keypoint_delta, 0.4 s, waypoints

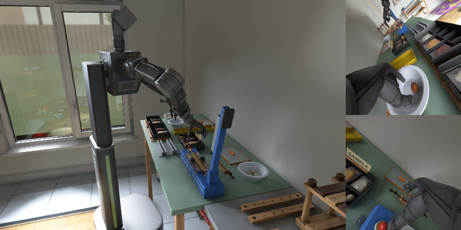R 124 510 1136, 0 100 0, 99 0 17, 74, tips 13 -4 105, 20 83 106, 6 83 105, -9 34 55, -18 33 50. L -4 584 1665, 0 100 -1, -48 0 87, 22, tips 12 -16 104, 13 -63 106, 5 -37 62, -8 -34 55, -18 -33 50. Base. Camera 652, -1 32 95, 100 2 0

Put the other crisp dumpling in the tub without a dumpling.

R500500500504500501495500499t500500500i500500500m500500500r500500499l500500500 L503548484500499506503499498t500500500m500500500l500500500 B500500500
